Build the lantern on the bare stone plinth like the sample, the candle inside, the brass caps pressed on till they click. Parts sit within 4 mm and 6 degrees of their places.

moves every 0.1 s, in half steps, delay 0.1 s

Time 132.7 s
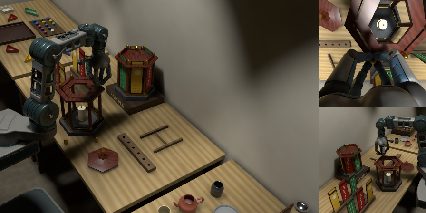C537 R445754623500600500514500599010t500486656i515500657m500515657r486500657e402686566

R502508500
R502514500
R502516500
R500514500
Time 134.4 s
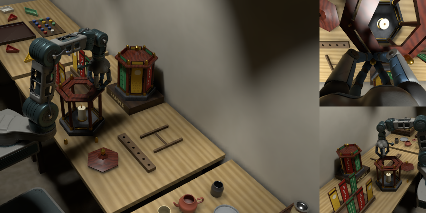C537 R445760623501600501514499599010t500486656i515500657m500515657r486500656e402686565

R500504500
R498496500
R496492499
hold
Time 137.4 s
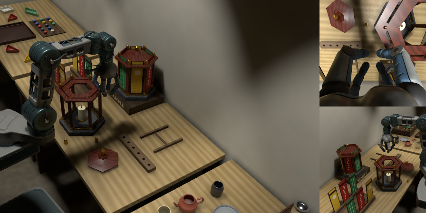C537 R457758602500600500514500599033t500474657i526500657m500526657r474500657e403686554

R484552430
R471564439
R468578450
R469588466500500502500
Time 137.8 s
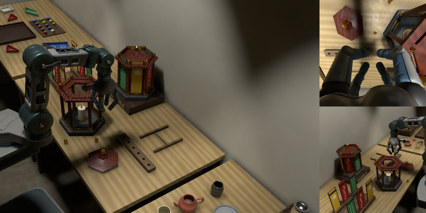C537 R454771588500600500514500599033t500474657i526500657m500526657r474500657e398685546

R473594480501500504500
R478598493503500505500
R480598503503500505500
R481594508503500505500
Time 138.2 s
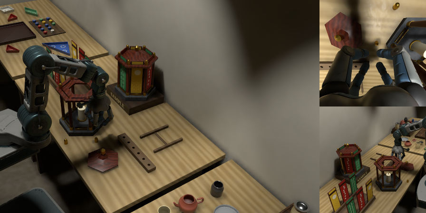C537 R448792584497600502514499599033t500474657i526500657m500526657r474500657e403686549

R482584512503500503500
R488562511502500501500
R494538508502500501500
R497518503
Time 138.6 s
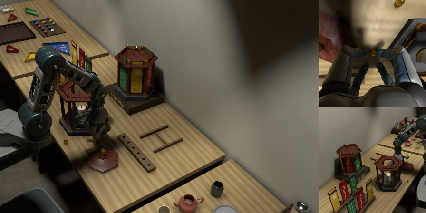C537 R445808587494600503514498599033t500474657i526500657m500526657r474500657e411689555

hold
R500500500
hold
hold
R500514500
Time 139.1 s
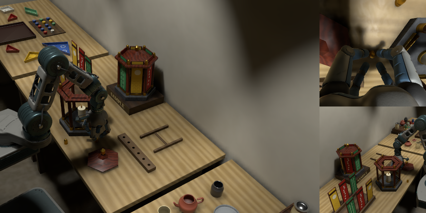C537 R445809587494600504514497599033t500474657i526500657m500526657r474500657e411690555

R500528500t500505500i496500500m500495500r505500500
R500536502
R500534500t500505500i496500500m500495500
R500522500t500505500i496500500m500495500r505500500
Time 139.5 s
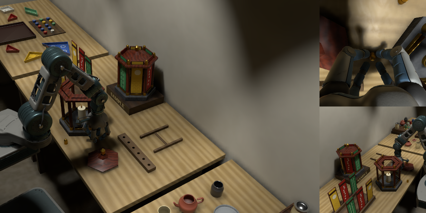C537 R445815587494600504514497599025t500478657i523500657m500523658r478500657e416692559

Rt500505500i496500500m500495500r505500500
Rt500505500i496500500m500495500r505500500
Rt500505500i496500500m500495500r505500500
Rt500501500i496500500m500497500r505500500
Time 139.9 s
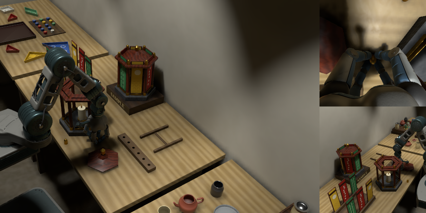C537 R445817587494600504514497599016t500483658i519500657m500518658r483500657e416692559

Ri496500501m500500499r501500500
Rt500502499i499500500m500496499r502500499
R500492500t500514493i483500490m500480489r519500489
R500480500t500524486i469500478m500465477r534500477
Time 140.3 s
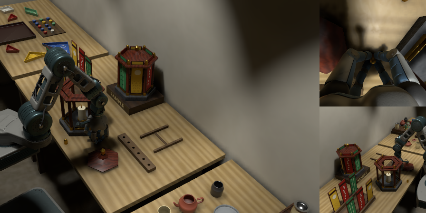C537 R445816587494600504514497599014t500484658i517500658m500517658r484500658e416692559

R498458500500500498500t500523486i469500478r533500477
R498432499498500499500t500520488i473500482m500469480r530500480e454478463
R498412499498500499500t500521487i471500480m500467478r531500478
R498400499498500499500t500523485i468500476m500464474r535500474
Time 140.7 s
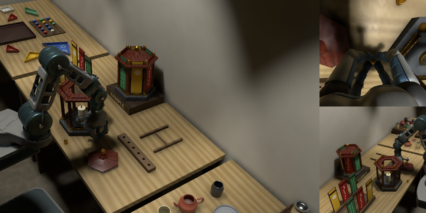C537 R445805587495600503514498599010t500486657i515500657m500515657r486500657e407688552

R494396499497500497500t500526483i464500473m500461470r538500471
R492396500t500527482i463500471m500459468r539500469
R489396496498500499500
R487398497497500497500
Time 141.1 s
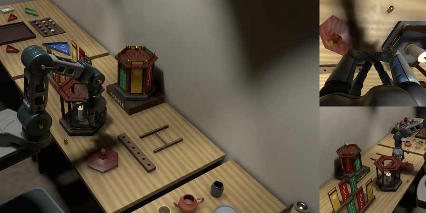C537 R443784587498600502514498599010t500486656i515500656m500515657r486500657e395684543

R481398496
R474400494498500499500
R465406490
R449418485
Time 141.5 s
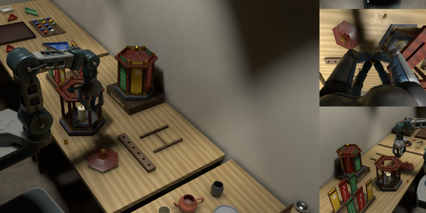C537 R439762585500600501514499599010t500486656i515500656m500515657r486500657e385685536

R441440483
R443470486499500504500
R446494504e490504474
R444506532501500504500
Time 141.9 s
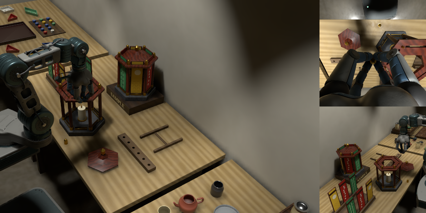C537 R427752583500600501515499599010t500486656i515500656m500515657r486500657e379686528

R440510553
R442512567
R451510563
R467508545
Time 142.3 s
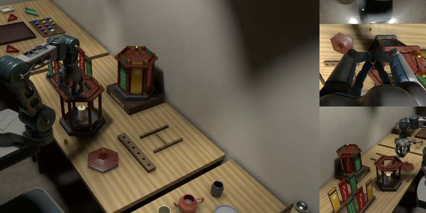C537 R415754594499600501514499599010t500486656i515500656m500515657r486500657e384687530

R483504524
R494502510t500524485i465500474m499462471r537500472
Rt500519489i472500481m499469479r530500479
R500500500502500501500i473500482m499469480r529500480
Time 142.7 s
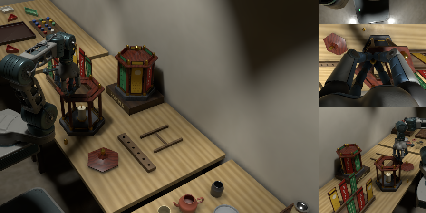C537 R412754599498600501514499599010t500486657i515500656m500515657r486500657e385687532

R500500500m499469480
Rt500519489m499469479
R500502500
R500508500
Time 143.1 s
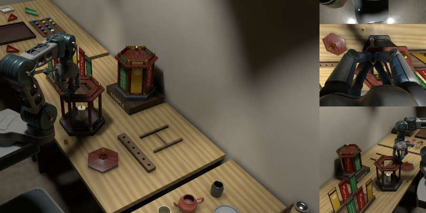C537 R412754599498600502515498599010t500486657i515500656m500515658r486500657e385687531

R500514500
R500516500
R500514500
R500508500
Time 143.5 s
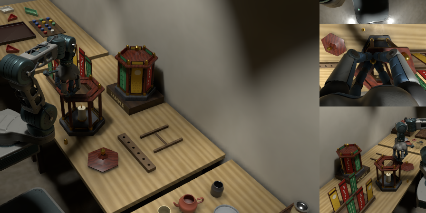C537 R412757599498600502515499599010t500486657i515500656m500515657r486500657e385687532

hold
R500500500
hold
Rm499469479
R500506500t500518490m499469479
R500518500m499469479
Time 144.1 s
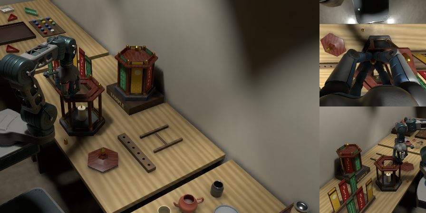C537 R412759599498600502515498599010t500486657i515500656m500515657r486500657e385687532

R500528500m499469479
R500534498m499469479
R500538498t500522486i469500478m500466476r533500477
Rt500525484i466500475m500463472r536500473
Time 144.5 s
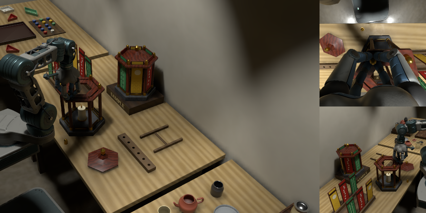C537 R412761599498600503515497599010t500486656i515500656m500515657r486500656e385686531

R500524500t500527482i462500471m500460468r539500469
R500512500
R500500500
R500492502
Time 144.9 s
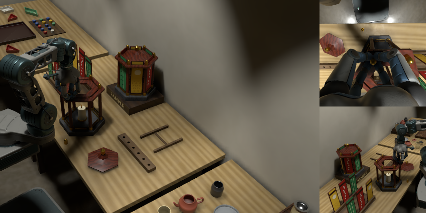C537 R412760599498600502515498599010t500486656i515500656m500515657r486500656e385687532

R501488504
hold
hold
hold
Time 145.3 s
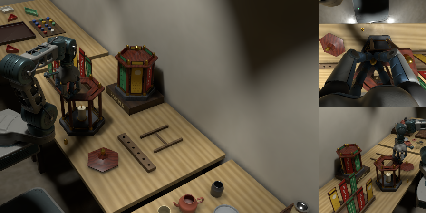C537 R412759599498600502515498599010t500486656i515500656m500515657r486500656e385687532

R499502496
R499508496t500521487i470500480m500468478r531500479
R499506496t500507496i489500494m500488494r511500494
Rt500499500i501500500m500501500r499500500
Rt500497500i503500500m500503500r497500500
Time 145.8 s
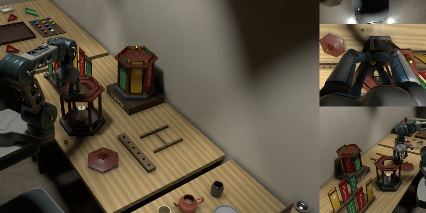C537 R412760599498600502515498599012t500485657i516500656m500516658r485500657e385687532

Rt500496500i505500500m500505500r496500500
Rt500493500i507500500m500507499r493500500
hold
Ri503500501m500503500
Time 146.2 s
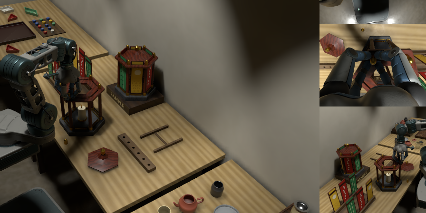C537 R412760599498600502515498599024t500479657i522500657m500522657r480500657e385687532

hold
hold
R500488500
R500476500498500499500
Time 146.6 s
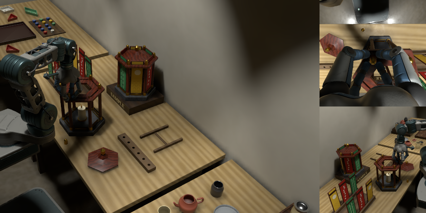C537 R412759599498600502514498599028t500477657i524500657m500524657r477500657e385687532

R500460500497500497500
R499450502497500497500
R498456500
R498470500
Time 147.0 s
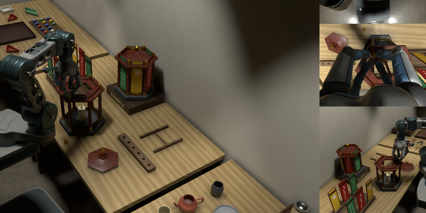C537 R412750599500600501514500599028t500477657i524500658m500524657r477500657e385687531

R500486500
hold
hold
B499500501
B491500508
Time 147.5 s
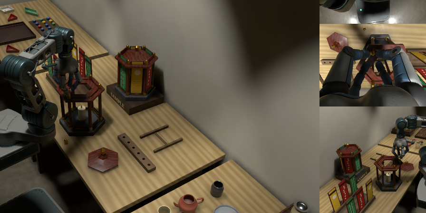C537 R412748599500600500515500599028t500477657i524500658m500524657r477500657e385687532

B477500520
B463499534
R495496497 B452498544
B448498547
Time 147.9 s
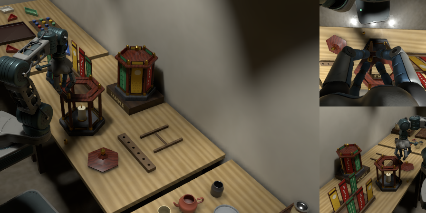C537 R399748595500600500508500600028t500477657i524500657m500524657r477500657e376687525

R500500498500498500500 B450498544
B457498537
B468499526
B484499512
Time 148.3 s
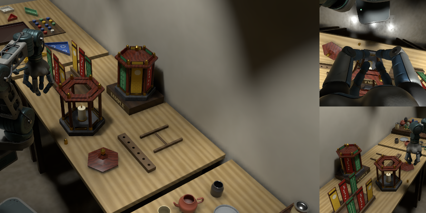C537 R378748586500600500494500600028t500477657i524500657m500524657r477500657e365687515

hold
hold
hold
hold
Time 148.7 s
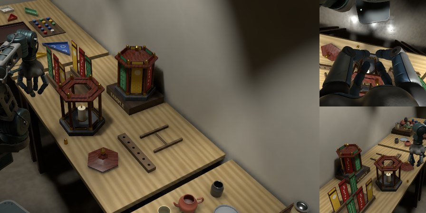C537 R377748586500600500493500600028t500477657i524500658m500524657r477500657e365687515

hold
hold
hold
R506504492500494500500t500497500i503500500m500503500r497500500 B500500500
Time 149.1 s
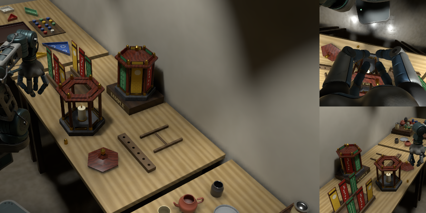C537 R377748585500600500493500600028t500477657i524500658m500524657r477500657e365687514

R517512484500488500500
R531528472500478500500
R541542466500468500500m500501500
R549556464500464500500
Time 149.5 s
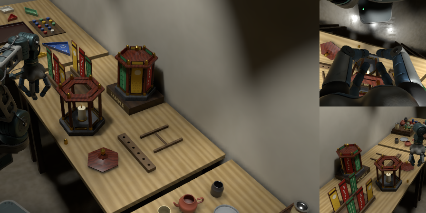C537 R381753581499600500481500598034t500474657i526500658m500526657r474500657e363687511

R552568469500464498500
R552582478501468498500
R551590488501474498500
R548598495500486498500
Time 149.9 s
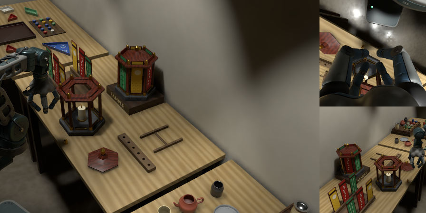C537 R392768575499600500457500590034t500474657i527500658m500527658r474500657e362685513

R546602504500494498500
R543604510
R542604515
R537600518
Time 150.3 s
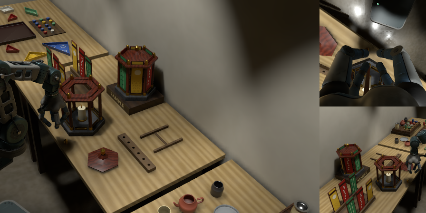C537 R402790576499600500453500588034t500474657i527500658m500527658r474500657e371684529

R532594521
R523570517
R515546513
R508522506
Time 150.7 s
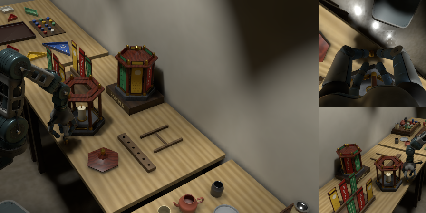C537 R408807579499600499453500588034t500474657i527500658m500527658r474500657e380687543

hold
hold
hold
hold
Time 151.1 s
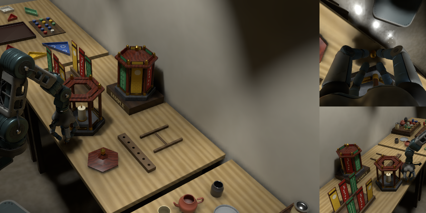C537 R408809580500600500453500588034t500474657i527500658m500527658r474500657e381688543

R500514500
R500530500t500504500i495500500m500495500r505500500
R500538502
R499534502i495500500m500495500
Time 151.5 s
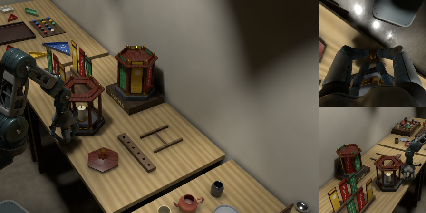C537 R408813580500600500453500588030t500476657i525500658m500525658r476500657e384689547

R498520500t500504500i495500500m500495500r505500500
R500506500t500504500i495500500m500495500r505500500
Rt500504500i495500500m500495500r505500500
Rt500504500i495500500m500495500r505500500
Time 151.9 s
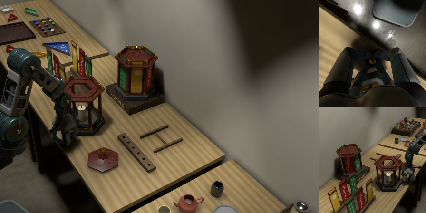C537 R408817580500600500453500588019t500481657i519500658m500519658r481500657e385690549

Rt500504500i495500500m500495500r505500500
Rt500504501i499500500m500499500r500500499
Rt500504498i491500496m500491496r508500496
R500494498t500514491i475500484m500475484r525500485
